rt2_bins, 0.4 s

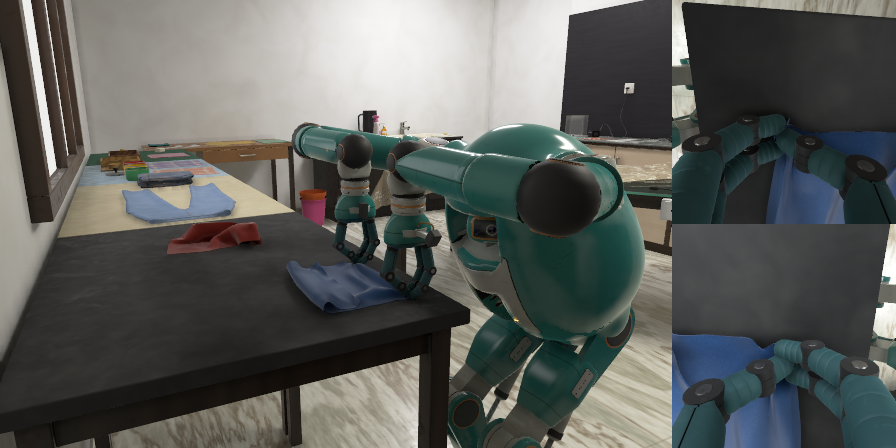R 388 -86 854, 0 -1 -100, -100 -2 0, 0, tips 0 -1 139, 12 1 141, -12 7 143. L 384 123 853, 0 0 -100, 100 3 0, 0, tips 0 3 140, 12 -7 143, -12 -8 143. Base. Camera 829 861 1188, -38 -90 -24, -92 39 -2

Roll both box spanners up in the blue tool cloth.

0 131 128 128 128 128 128 255 128 131 127 128 126 128 128 125 127 131 129 128 128 128 128 255 128 127 127 128 129 128 128 129 128 128 128 128
